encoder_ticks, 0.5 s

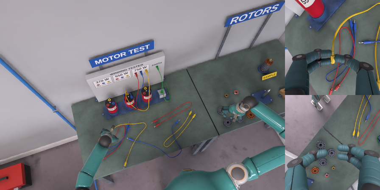R joints 123 116 -90 119 115 -82 -18, 398 -383 192, 8 20 -98, 69 70 20, 22, tips 0 -20 130, 12 19 130, -12 19 131. L joints 115 98 -97 114 -96 52 -92, 548 351 109, 43 -7 -90, -68 -69 -27, 5, tips 0 12 129, 12 -10 130, -12 -10 131. Torso joints 394. Base. Camera 80 200 1548, 42 -8 -90, -30 -95 -5
3448,3371,1028,3397,3357,1119,1842,22,0,-20,130,12,19,130,-12,19,131,3356,3159,944,3344,959,2645,1004,5,0,12,129,12,-10,130,-12,-10,131,394,0,0,2048

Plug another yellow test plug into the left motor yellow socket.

3448,3370,1028,3396,3357,1119,1842,22,0,-21,130,12,19,130,-12,19,130,3312,3136,953,3225,988,2260,1057,0,0,1,123,12,-1,126,-12,-1,126,394,0,0,2048
